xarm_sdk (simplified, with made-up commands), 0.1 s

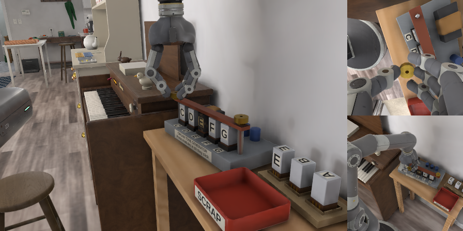R 533 79 958, 0 0 -100, 99 -11 0, 23, tips 0 -21 175, 30 13 176, 0 26 179, -30 15 176. Camera 436 -642 1130, 12 94 -32, 99 -14 -4
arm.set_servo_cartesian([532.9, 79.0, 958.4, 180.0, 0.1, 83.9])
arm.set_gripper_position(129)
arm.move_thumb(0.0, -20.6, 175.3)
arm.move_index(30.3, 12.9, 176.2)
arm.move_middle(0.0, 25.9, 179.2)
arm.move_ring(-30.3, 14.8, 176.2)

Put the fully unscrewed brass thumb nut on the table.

arm.set_servo_cartesian([526.1, 58.3, 958.3, 180.0, 0.1, 60.9])
arm.set_gripper_position(46)
arm.move_thumb(0.0, -11.7, 172.3)
arm.move_index(30.3, 12.8, 176.3)
arm.move_middle(0.0, 11.0, 174.3)
arm.move_ring(-30.3, 14.7, 176.3)
